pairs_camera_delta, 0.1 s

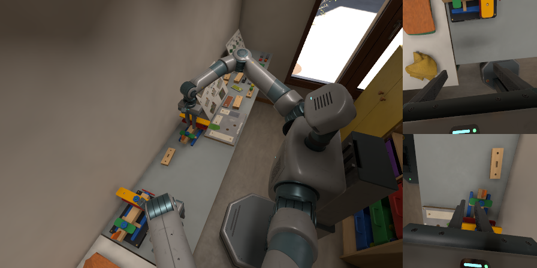R -61 -51 1136, 0 65 76, -90 -33 29, 26. L -102 365 682, 1 65 76, 36 -71 60, 128. Base. Camera 1052, 0 -65 -76

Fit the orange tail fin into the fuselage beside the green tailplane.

done
